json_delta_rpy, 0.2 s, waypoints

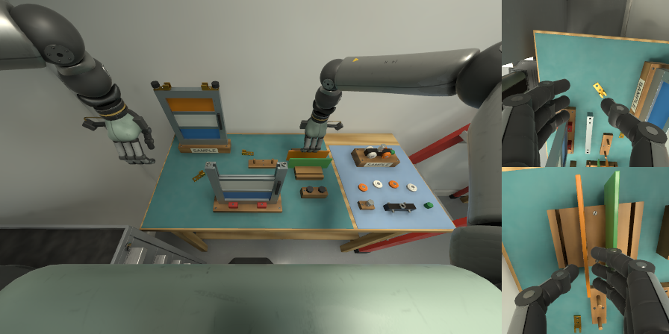R 613 -242 110, 0 0 -100, -100 1 0, 16, tips 0 -17 145, 23 16 147, 0 16 146, -23 16 146. L 464 325 245, 0 -1 -100, 100 -1 0, 40, tips 0 29 145, 23 -28 147, 0 -28 146, -23 -27 146. Base. Head 0 55. Camera 128 1 647, 57 0 -82, 0 -100 0

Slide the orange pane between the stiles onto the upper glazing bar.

{"right": {"position": {"x": -0.5, "y": 1.0, "z": -17.4}, "thumb": {"thumb_x": 0.0, "thumb_y": -0.1, "thumb_z": -0.7}, "index": {"index_x": 0.0, "index_y": 0.1, "index_z": 0.1}, "middle": {"middle_x": 0.0, "middle_y": 0.1, "middle_z": 0.0}, "ring": {"ring_x": 0.0, "ring_y": 0.1, "ring_z": 0.0}}, "left": {"position": {"x": -0.2, "y": 0.1, "z": 0.1}, "grip": 0.32, "thumb": {"thumb_x": 0.0, "thumb_y": 0.4, "thumb_z": 0.1}, "index": {"index_x": 0.0, "index_y": -0.1, "index_z": -0.1}, "middle": {"middle_x": 0.0, "middle_y": -0.4, "middle_z": -0.1}, "ring": {"ring_x": 0.0, "ring_y": 0.8, "ring_z": 0.0}}, "base": {"forward": 0.1, "left": 0.0, "turn_left": 0.0}}
